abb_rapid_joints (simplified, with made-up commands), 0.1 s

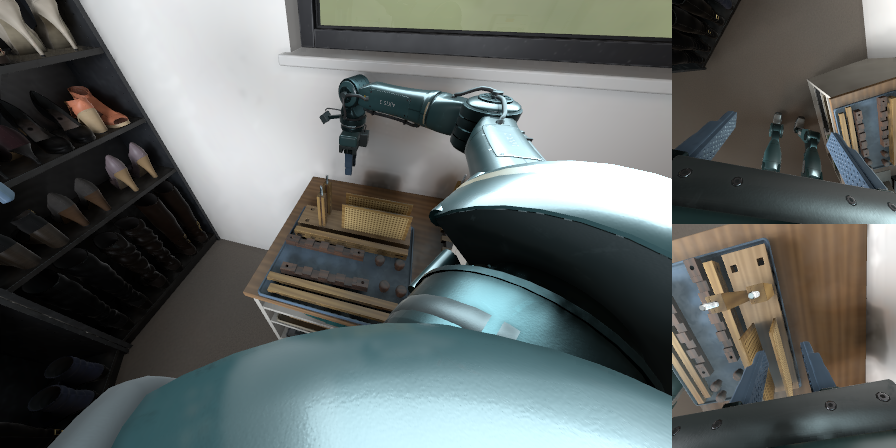R joints 85 63 -86 69 -92 88 -27, 506 -489 225, 0 0 -100, 54 -84 0, 40. L joints 121 28 -107 73 117 -97 42, 526 169 436, 0 0 -100, 0 -100 0, 110. Torso joints 422. Base. Head -42 47. Camera 88 -53 609, 51 -46 -73, -67 -74 0
T_ROB_R: MoveAbsJ [84.6,63.5,-86.4,68.9,-91.8,88.2,-27.1], v10, fine, tool0;
T_ROB_R: g_MoveTo 40.5;
T_ROB_L: MoveAbsJ [121.4,27.6,-107.2,72.6,116.7,-96.8,42.4], v10, fine, tool0;
T_ROB_L: g_MoveTo 110.0;
Set_torso [421.7];
Set_base [0.0,0.0,0.0];
Set_head [-42.0,47.0];

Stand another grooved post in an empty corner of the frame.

T_ROB_R: MoveAbsJ [84.7,55.5,-86.1,64.1,-92.4,88.2,-24.0], v400, fine, tool0;
Set_base [-0.1,0.0,0.0];
